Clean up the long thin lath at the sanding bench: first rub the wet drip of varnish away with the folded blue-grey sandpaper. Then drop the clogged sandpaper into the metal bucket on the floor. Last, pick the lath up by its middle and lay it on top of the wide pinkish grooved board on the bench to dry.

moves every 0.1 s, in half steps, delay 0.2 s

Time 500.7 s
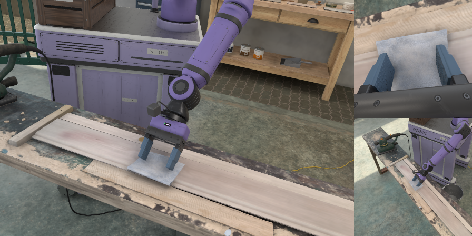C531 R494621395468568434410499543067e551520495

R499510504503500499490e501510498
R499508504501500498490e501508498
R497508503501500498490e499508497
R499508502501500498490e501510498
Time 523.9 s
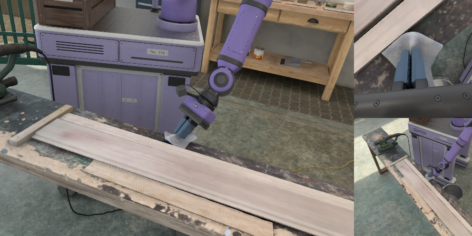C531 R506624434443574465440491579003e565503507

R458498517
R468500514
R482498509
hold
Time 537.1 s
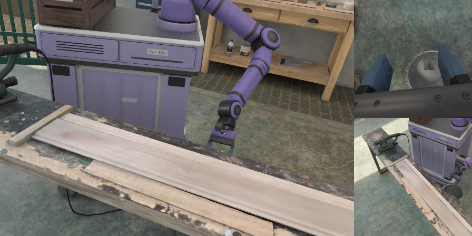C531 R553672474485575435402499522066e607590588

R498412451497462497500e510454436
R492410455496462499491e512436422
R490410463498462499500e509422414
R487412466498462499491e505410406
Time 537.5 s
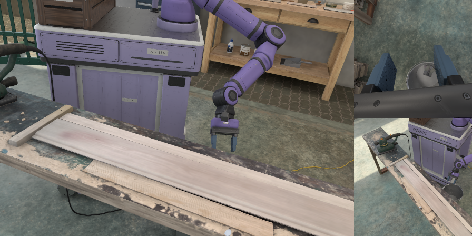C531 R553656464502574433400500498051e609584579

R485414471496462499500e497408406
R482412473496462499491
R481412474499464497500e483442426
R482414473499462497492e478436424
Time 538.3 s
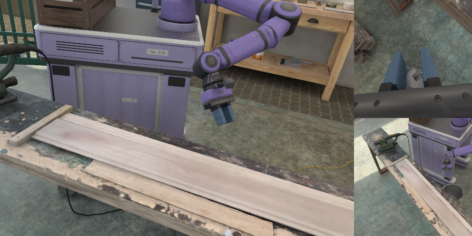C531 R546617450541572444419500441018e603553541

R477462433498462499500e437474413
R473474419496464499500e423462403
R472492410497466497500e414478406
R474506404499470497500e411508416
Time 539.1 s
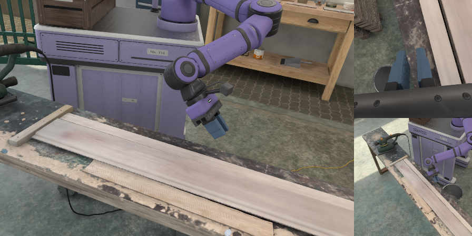C531 R537613414564571471458500409015e569548505

R494536475e464526483
R497534490e481524493
R498526499
R497518501
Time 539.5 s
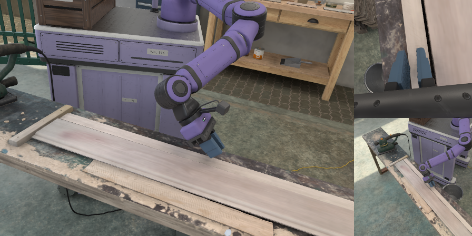C531 R535621407566571474463500407015e560552499

R499508502
hold
R499502502
hold
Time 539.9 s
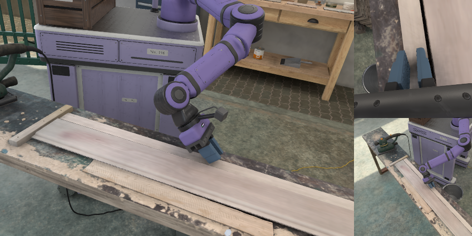C531 R534623407566571474463500407015e559553499

hold
R499496502
R499492502
R499492497
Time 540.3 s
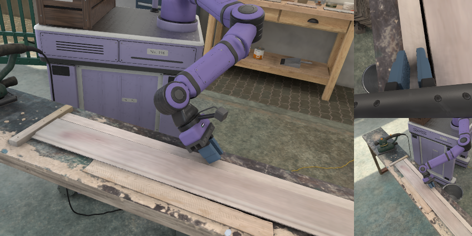C531 R534623407566571474463500407015e559553499

R496496494500500500532
R495498496
hold
hold
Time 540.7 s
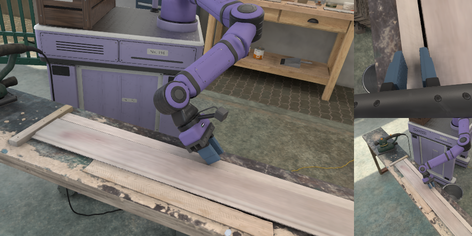C531 R534623406566571474463500407044e558552499

R498498499
R497502501
R499508502
R499512502
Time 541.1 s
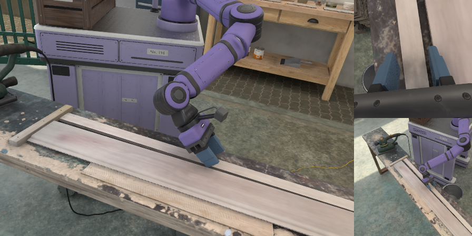C531 R534623406565571474463500407046e558553499

R497508501
R497504501
Re497510501
hold
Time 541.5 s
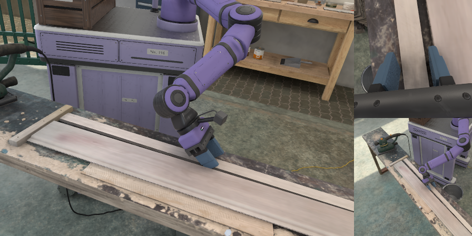C531 R534625406566571474463500407046e557554498

hold
R497498501500500500460
R497498501500500500460
R497498501500500500460
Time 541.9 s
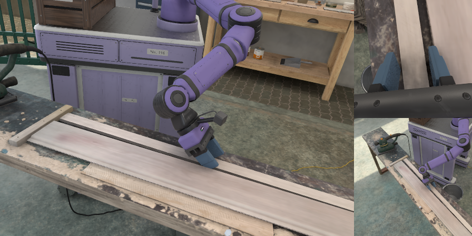C531 R534625406566571474463500407045e557555499

R499498502500500500490
R499496502500500500490
R499486502500500500490
R500474500
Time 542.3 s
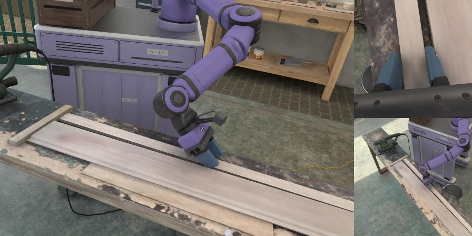C531 R534625406566571474463500407038e557555499

R499460497
R499452497e504478499
R501456498e506484500
R502470501
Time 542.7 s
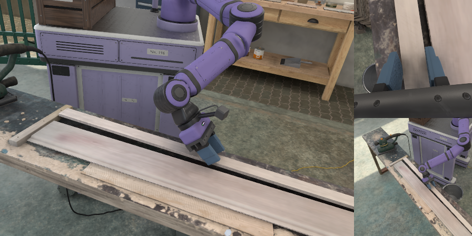C531 R534618405565571474463500407038e558550499

R500482500
hold
hold
hold
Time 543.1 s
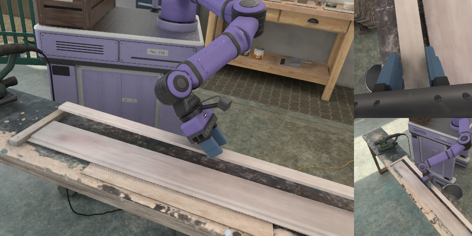C531 R535615405565571474463500407038e559549499

hold
hold
R497496503
hold
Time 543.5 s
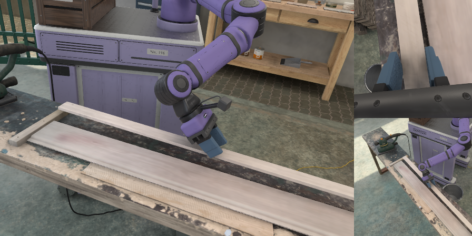C531 R535615405565571474463500407038e559549499

hold
hold
R497496490
R496496475
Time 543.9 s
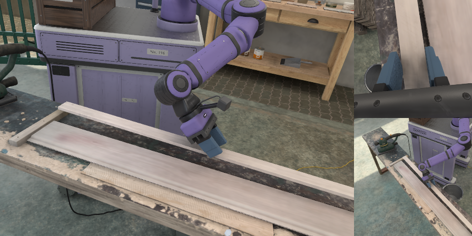C531 R535615405566571474463500407038e559549499

R495494460
R493494447498498499500e447510477
R493494440e435516475
R493498442e430514476
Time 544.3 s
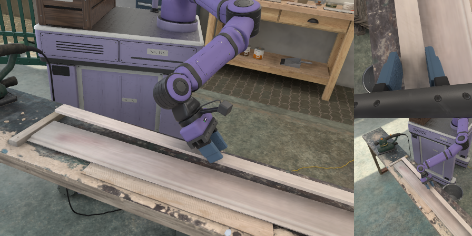C531 R534615396565571474464500407038e551549495

R493502447e429514478
R494510458499498497500
R496518475
R496522492
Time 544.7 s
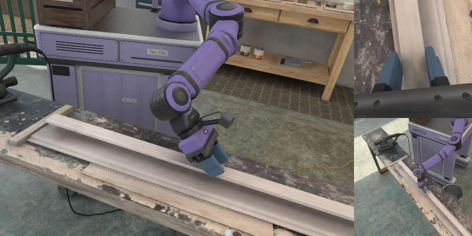C531 R533617384566571475465500406038e536553490

R500520500
R497514503
R497506503
hold
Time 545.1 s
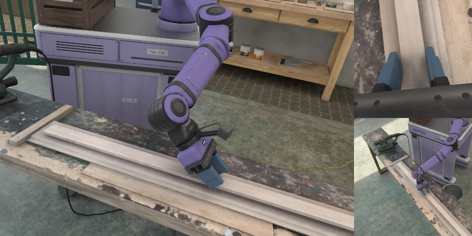C531 R533621383567570475465500406038e532555490

R499496502
hold
hold
hold
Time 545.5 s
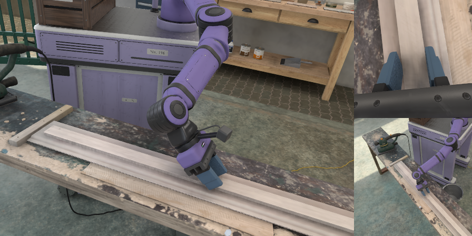C531 R533622383567570475465500406038e532556490

hold
R497496501500500500527
hold
hold
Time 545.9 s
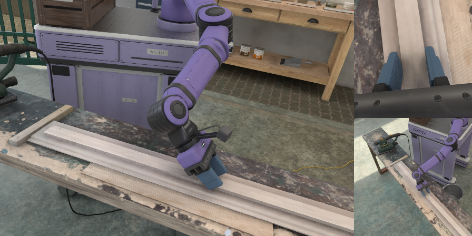C531 R533622383566570475465500406048e532556490

R499498502
R497492503
R492480506
R488464509e518484502
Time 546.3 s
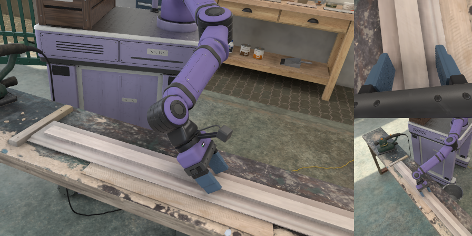C531 R533622383566571475465500406065e532555490

R484450516e527476503
R482436528e540464506
R483428543e556454511
R485430554e562454517
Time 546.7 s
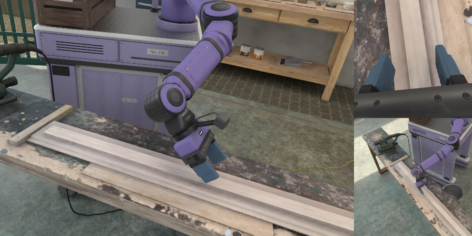C531 R530611386566570475465500406065e539549490

R487428563e563452520
R487434561e555458519
R490442554e543464517
R491454544e530472512
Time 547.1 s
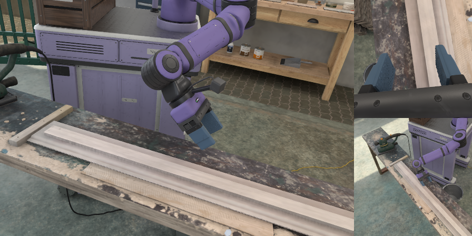C531 R527597398566570474464499407065e552539494

R494468530e518482508
R496482518
hold
hold
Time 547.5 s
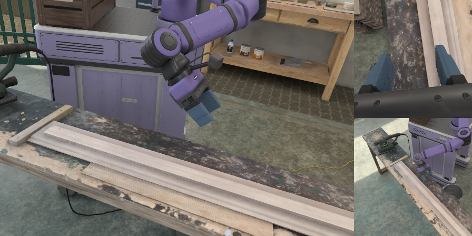C531 R526590405566571475465500406065e557535497

hold
hold
hold
hold
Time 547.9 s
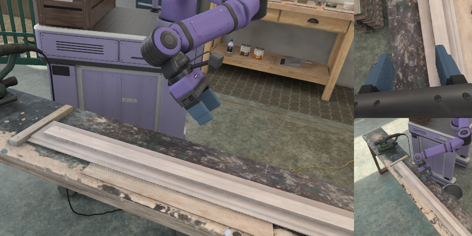C531 R526590405566571475465500406065e557535497

hold
hold
hold
hold
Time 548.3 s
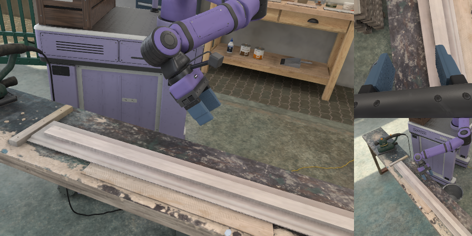C531 R526590405566571475465500406065e557535497

hold
hold
hold
hold
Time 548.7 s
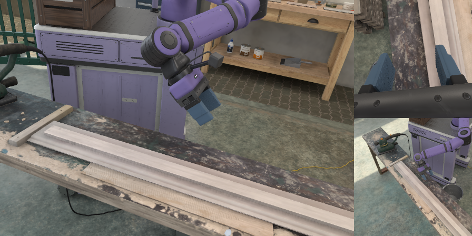C531 R526590405566571475465500406065e557535497

hold
hold
hold
hold
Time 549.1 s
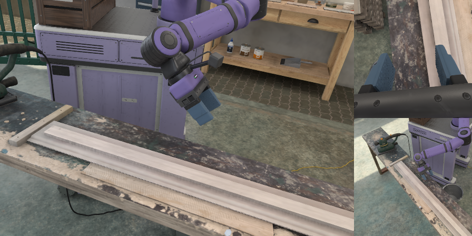C531 R526590405566571475465500406065e557535497

done
